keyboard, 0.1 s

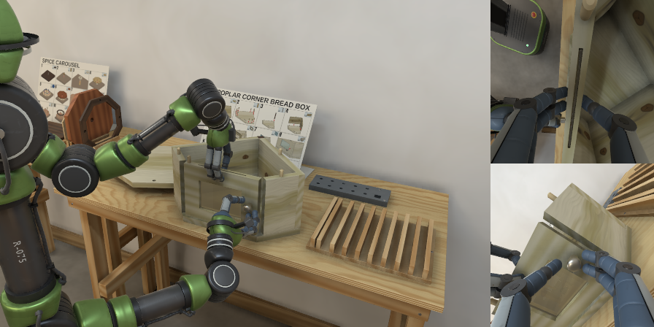R 15 554 921, 43 1 90, 56 78 -28, 29, tips 0 -24 145, 12 22 146, -12 22 146. L -56 489 995, 0 100 0, 42 0 91, 14, tips 0 17 146, 12 -13 147, -12 -13 146. Base. Camera 654, 1 42 91, 100 -2 0

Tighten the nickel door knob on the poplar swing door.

R> a1 s1 k5 l11 L> x14
